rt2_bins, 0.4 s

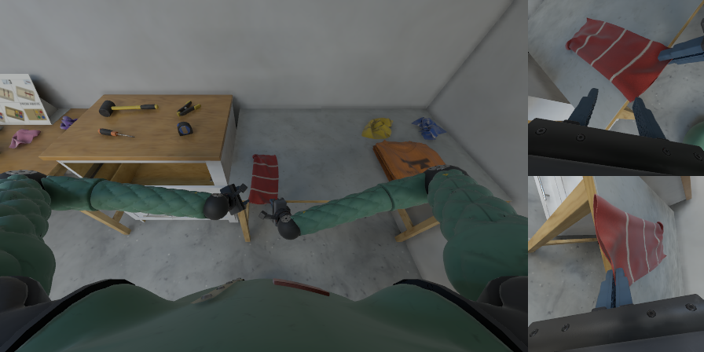R 538 -39 812, 79 26 -55, 57 0 82, 3. L 539 92 878, 64 -33 -70, -76 -43 -49, 56. Base. Head 0 53. Camera 135 1 1553, 60 0 -80, 0 -100 0

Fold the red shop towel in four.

0 128 128 128 128 128 128 252 110 120 109 160 92 103 126 128 128 128 128 128
